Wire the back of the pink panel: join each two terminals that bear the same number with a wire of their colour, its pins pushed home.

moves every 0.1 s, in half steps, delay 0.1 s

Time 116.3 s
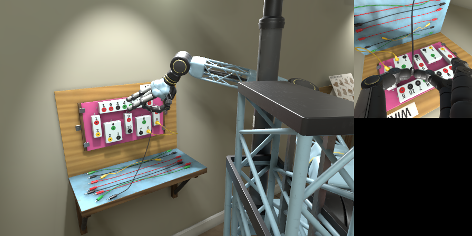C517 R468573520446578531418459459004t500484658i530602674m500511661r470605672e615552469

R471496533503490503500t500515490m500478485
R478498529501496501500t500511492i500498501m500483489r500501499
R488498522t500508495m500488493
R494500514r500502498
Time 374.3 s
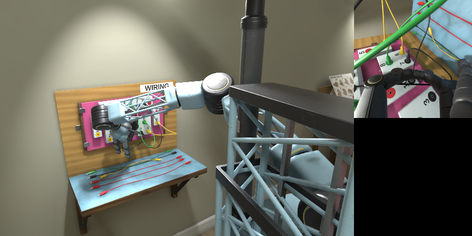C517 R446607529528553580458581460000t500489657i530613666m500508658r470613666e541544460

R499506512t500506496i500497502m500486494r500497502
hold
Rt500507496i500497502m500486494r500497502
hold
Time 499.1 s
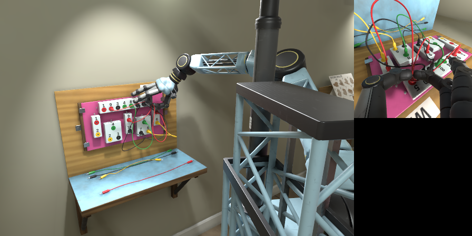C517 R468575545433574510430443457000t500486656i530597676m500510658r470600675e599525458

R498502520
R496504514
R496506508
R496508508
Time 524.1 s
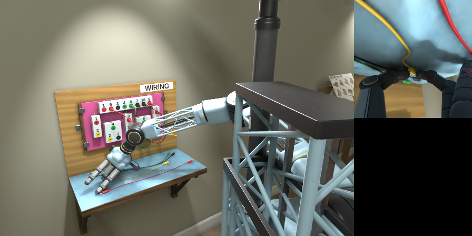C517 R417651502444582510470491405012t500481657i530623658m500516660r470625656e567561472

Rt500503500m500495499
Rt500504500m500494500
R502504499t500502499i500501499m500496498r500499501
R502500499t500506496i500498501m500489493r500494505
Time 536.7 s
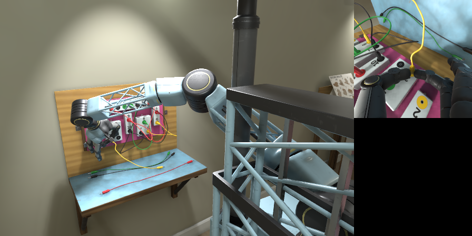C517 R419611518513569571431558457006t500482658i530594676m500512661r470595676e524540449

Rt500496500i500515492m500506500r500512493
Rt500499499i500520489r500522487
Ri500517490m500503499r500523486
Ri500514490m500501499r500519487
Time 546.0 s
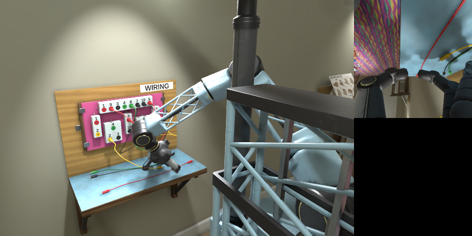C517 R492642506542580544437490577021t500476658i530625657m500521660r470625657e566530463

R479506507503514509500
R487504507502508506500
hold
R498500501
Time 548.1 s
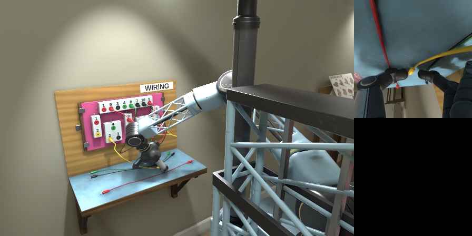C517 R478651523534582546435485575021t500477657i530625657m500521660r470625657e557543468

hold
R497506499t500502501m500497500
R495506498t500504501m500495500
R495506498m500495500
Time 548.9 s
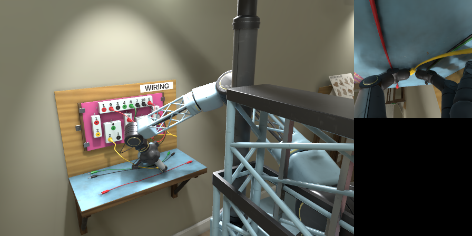C517 R477651523534582546435485575010t500481657i530625657m500515660r470625657e557543468

R500498500t500504500m500495500
R503490497t500501500m500498500
R505480490t500505497i500498501m500491495r500498502
R508472474t500511493i500495504m500481488r500494505e501480491
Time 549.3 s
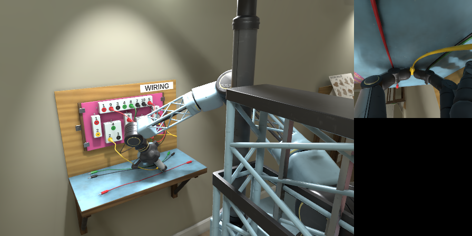C517 R477650523534582546435485575005t500483658i530625657m500511661r470625657e557542467

R509470459t500516490i500493506m500475482r500493506e502476489
R511472447i500492506r500492506e501470485
R512476443t500515491i500492506m500476484r500492506e498468482
R509484452t500514491i500492506m500478486r500492506e493478486
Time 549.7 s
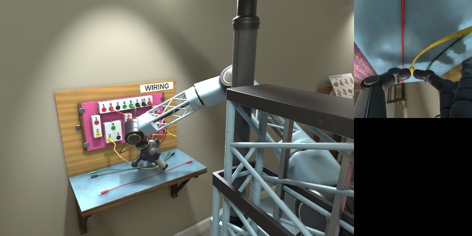C517 R479644515534582547435484574004t500483658i530618663m500510660r470618663e560536465

R508490468t500515491i500492505m500478485r500492505
R505498483i500492505m500478486r500492505
Rt500511494i500492505m500483490r500492505
Rt500509495i500492505m500486492r500492505
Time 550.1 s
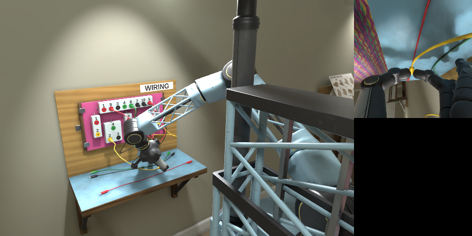C517 R480641508534582547435484574004t500483659i530608669m500510661r470608670e561532463

Ri500492505r500492504
Ri500493503r500495502
hold
Rr500496501
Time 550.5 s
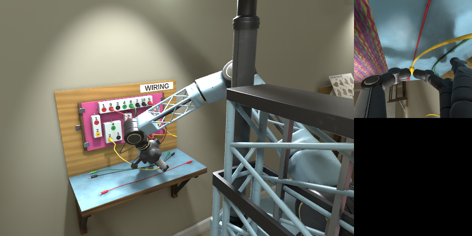C517 R480641508534582546435485575004t500483659i530599675m500510661r470598675e561532463

Ri500498501
hold
hold
R501500496
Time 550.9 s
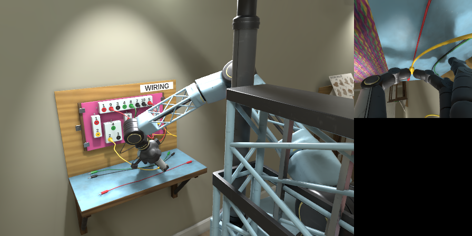C517 R480641508534582546435485575004t500483659i530595676m500510661r470594676e561532463

R498500488
R495498474
R491496461
R485492446
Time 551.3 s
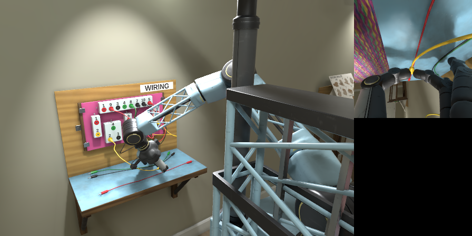C517 R479641505534582546435484575004t500483659i530595676m500510661r470594676e560531463

R481488434e469490485
R478478431501500502500e469488483
R476466436e469482477
R471450442503500501500t500510494m500485491e469476471
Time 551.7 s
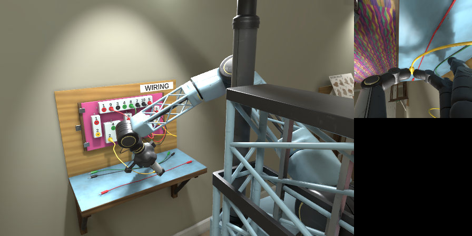C517 R475638493533582547435484574004t500483659i530595676m500510661r470594676e557528460

R468436450503500503500e472472468
R467426461504500505500e475466466
R465416468504498505500t500511494m500484490e477464464
R462414471506494504500e479466463
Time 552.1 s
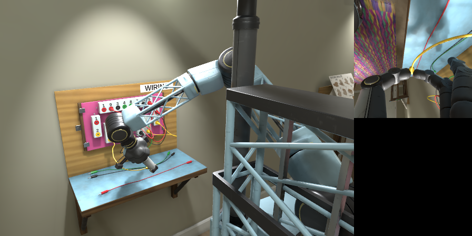C517 R469626483531581549435480574004t500483659i530595676m500510661r470594676e554521454

R460414471506490504500t500509495m500486492e481468464
R460418476506484504500e486468467
R459422480504478505500e492470471
R463434492504470505500e501476478
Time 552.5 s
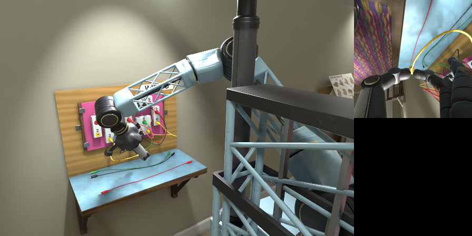C517 R460608477525580554431475568004t500483659i530595676m500510661r470594676e554513447

R471446502506466504500t500510494m500485491e511480483
R481462513505462502500t500512493m500483489e519486493
R490474520504462499500t500513492m500480487
R499484528503462497500t500515491m500478485
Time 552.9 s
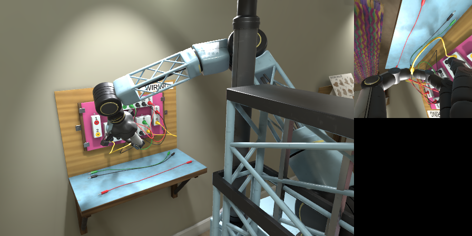C517 R453596477510579561418472550004t500483659i530595676m500510661r470594676e559508444

R506494530503460497500t500516490m500476483
R509498526501460497500t500518488m500474481e543500513
R512498521501462497500e543502513
R504500511503462497500e536504511
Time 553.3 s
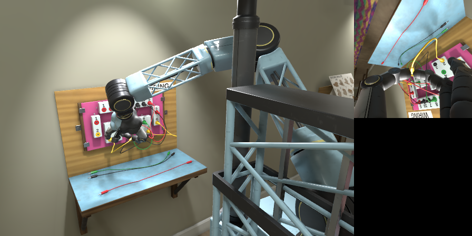C517 R453594482495578563407474525004t500483659i530595676m500510661r470594676e569506445

R499502503503460497500e527506510
R485504493503460497500
R471508491503462497500
R453512487501462497500e481526524
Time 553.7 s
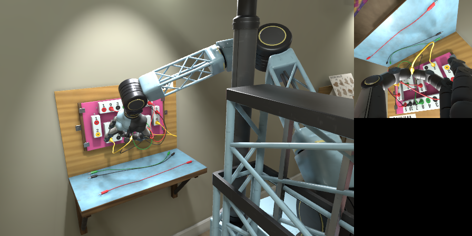C517 R452594483480577561403476498004t500483659i530595676m500510661r470594676e578506447

R438516492501462496500e468538530
R425518505501462496500e455548535
R416520519503462497500e447556537
R415518536504464499500e446560540
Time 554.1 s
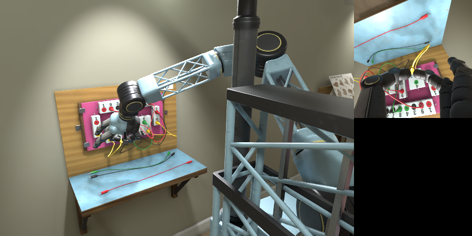C517 R439597482467577554406480472004t500483659i530595676m500510661r470594676e575512452

R422518550502468499500e447564537
R433514557502474499500e450560532
R445512561502482499500e454554525
R460506554503490501500e457542517
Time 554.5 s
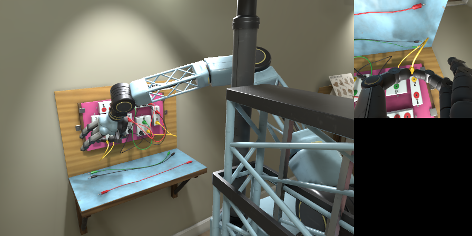C517 R422600490458577547414483452004t500483659i530595676m500510661r470594676e568524460

R473504543501494502500
R485500529
R492500520t500515490i500499500m500477484r500499501
R497500510t500512493i500496501m500482489r500497502
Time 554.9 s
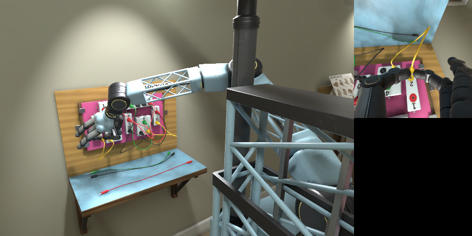C517 R415601499455577545417483447004t500483659i530595676m500510661r470594676e563531463

Rt500509495m500486492
Ri500499500r500499500
Ri500502500r500501499
R503502501
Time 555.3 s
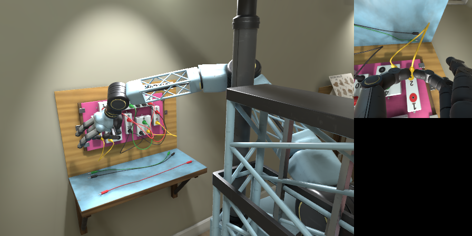C517 R415601500455577545417483447004t500483659i530591677m500510661r470592677e563531463

R497500510497500499500
R492496520495500498500
R488494527492502496500t500509494i500501499r500501500
R486494528492502496500
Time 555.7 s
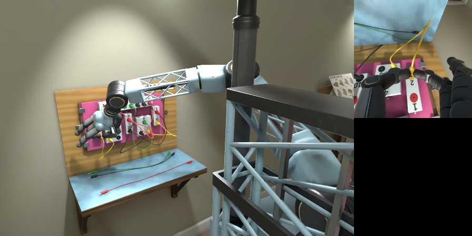C517 R413600503456579543417482447004t500483659i530593677m500510661r470593677e561532464

R489496523495500498500
R493502517
R498504507500500500500e475514500
R499502503
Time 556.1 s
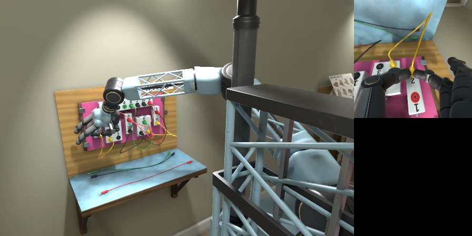C517 R411600507457581541416482448004t500483659i530594676m500510661r470594676e558535464

hold
hold
R501502502
R500504506
R498504507
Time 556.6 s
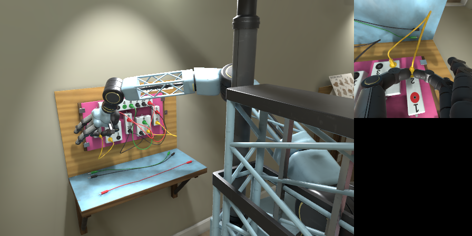C517 R411600507458581541416482448004t500483659i530594676m500510661r470594676e557536465

R498504507
R498504507
R498504507
hold
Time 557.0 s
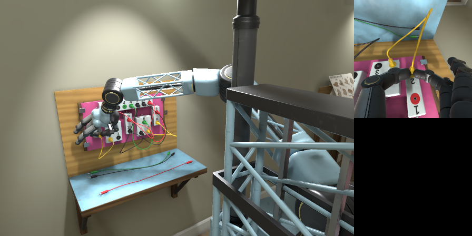C517 R410601509458581541416482448004t500483659i530594676m500510661r470594676e556537465

hold
Rt500511494m500483490
Rt500509495m500486492
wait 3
R499502504m500486491
hold
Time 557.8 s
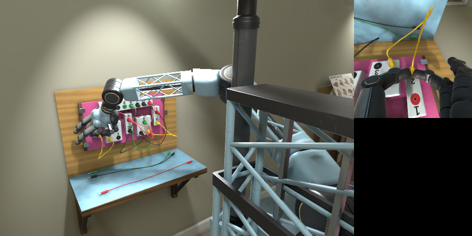C517 R410601509458581541416482448004t500483659i530594676m500510661r470594676e556537465

R499502504t500510494m500485490
R499500504t500511493m500482489r500501500
R500500506t500513492m500480487
R499500504t500515491m500478485
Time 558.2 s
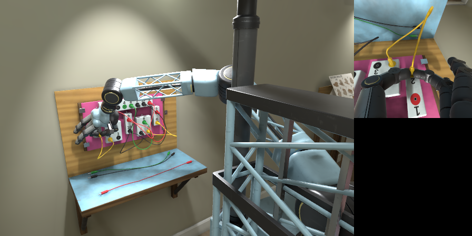C517 R409601510458581541416482448004t500483659i530594676m500510661r470594676e555538465

R499502504t500516489m500476483
R498502505t500518488m500474481
R498500507r500499500
R498500507
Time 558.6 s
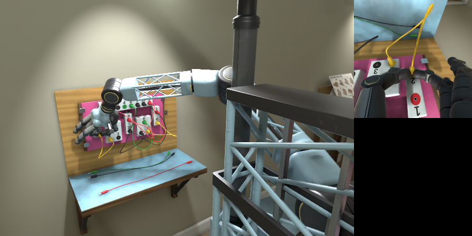C517 R409601510458581541416482448004t500483659i530594676m500510661r470595676e555538465

hold
hold
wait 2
Rt500511493m500483490
Rt500502499m500497499
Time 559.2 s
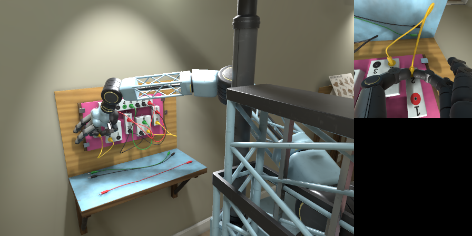C517 R409601511458581541416482448004t500483659i530594676m500510661r470594676e554538465

Rt500499500m500501500
hold
Rt500498500m500501500
Rt500498500m500502500
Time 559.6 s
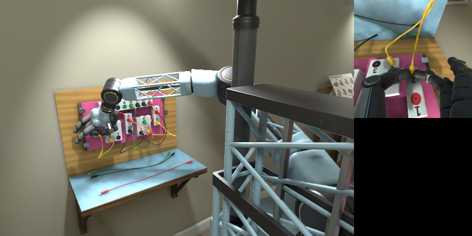C517 R408601511458581541416482448005t500482659i530594676m500511661r470594676e554538465

Rt500496500i500510495m500506500r500510495
Rt500496499i500517491m500507499r500519489
Rt500498499i500517491r500520488
Rt500500499i500516489r500519487
Ri500514489r500513490
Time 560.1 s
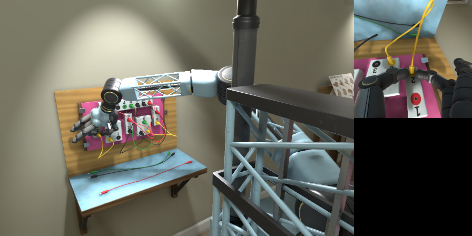C517 R408601511458581541416482448015t500479659i530609669m500517660r470610668e554538465

Ri500511491r500508494
R504502499r500505496
R505504496
R508506493i500502499
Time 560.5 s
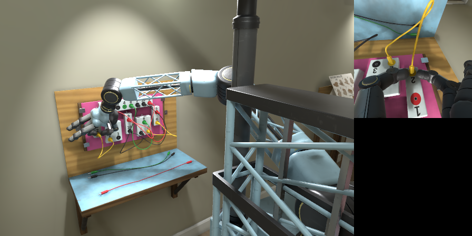C517 R408601511458581541416482448015t500479658i530623658m500518660r470623658e554538465

R509508490
R512510487
R512510485e493502498
R512508487e494504500
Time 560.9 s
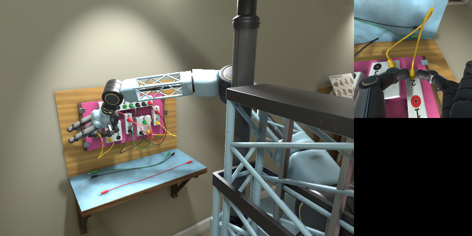C517 R410602509458581541416482448015t500479658i530625657m500518660r470624657e556537465

R509508490
R506506494
hold
hold
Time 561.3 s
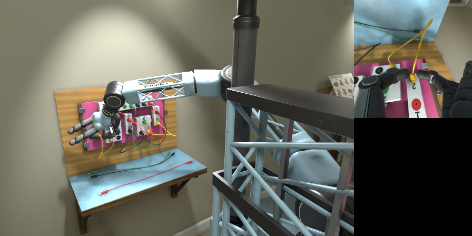C517 R411604507457581541416482448015t500479658i530625657m500518660r470624657e557537465

hold
R505502496t500503500m500497500
R506502494t500505500m500495500
Rt500505500m500495500
Rt500504500m500495500
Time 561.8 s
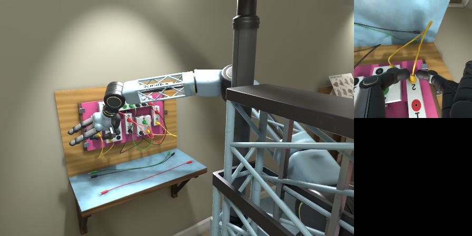C517 R412604506458581541416482448011t500481658i530625657m500516660r470624657e558537465

R501502502t500504500m500495500
R499502504t500504500m500495500
R496502508t500504500m500495500
R496504512t500499500m500495500
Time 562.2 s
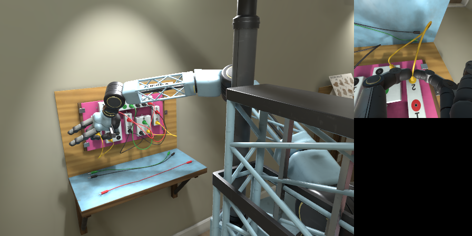C517 R412604506458581541416482448001t500486658i530625657m500510660r470624657e558537465

R493504515t500505497i500498502m500491495r500498502
R491506518t500511493i500495505m500482488r500493506
R493506517t500516489i500492507m500476482
R497504516t500516491i500492507m500476484r500492506
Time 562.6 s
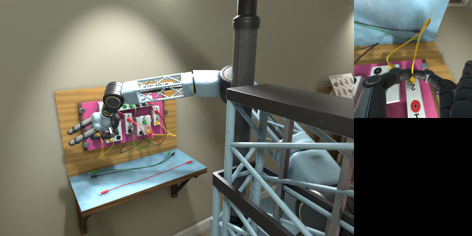C517 R410604508458581541416482448000t500486657i530623658m500509660r470622659e556538465

R497504516t500515492i500492506r500492506
R496504514i500492506r500492506
Ri500493505r500492505
Ri500493505r500492505
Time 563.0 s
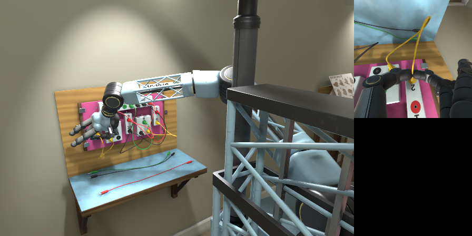C517 R410604508457581541416482448000t500487656i530613667m500509659r470612667e556538465

Rr500492505
R493500515i500498501r500492505
R491496516
R488498515
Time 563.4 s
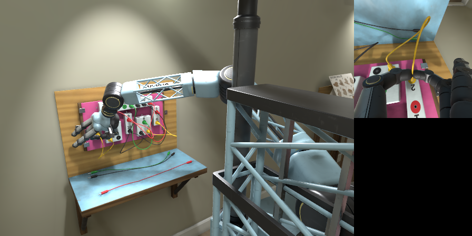C517 R410604508457581541416482448000t500487656i530606671m500509659r470603673e556538465

R486504513i500498501r500498501
R488508515i500496502m500477485
R491512516
R496512520i500496502r500499500
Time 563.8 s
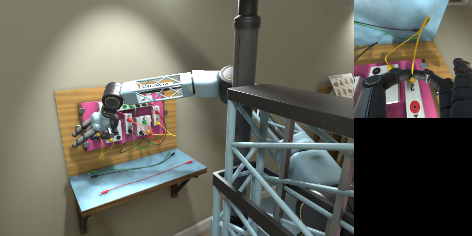C517 R410604508457580541416482448000t500486656i530605672m500508658r470599675e555538465

R502510523i500496502m500477486e482520504
R504508524
R507504525i500496502r500497501
R503498522
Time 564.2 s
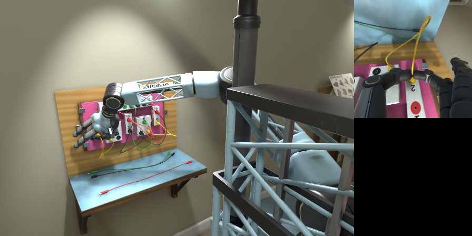C517 R410605508457580541417482448000t500487655i530600674m500509658r470598675e556539466

R498496520
R496500514i500498501
R496504508
hold
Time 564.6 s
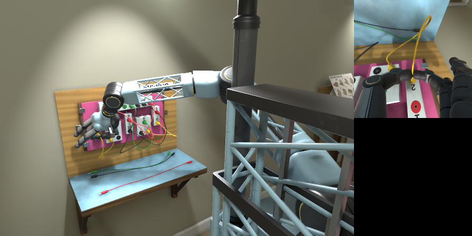C517 R410604508457580541416482448000t500487656i530598675m500509658r470595676e556538465

hold
Rm500477486
R501504508t500509496i500507496m500484491r500507496
R504502505t500498500i500519488m500500498r500517491
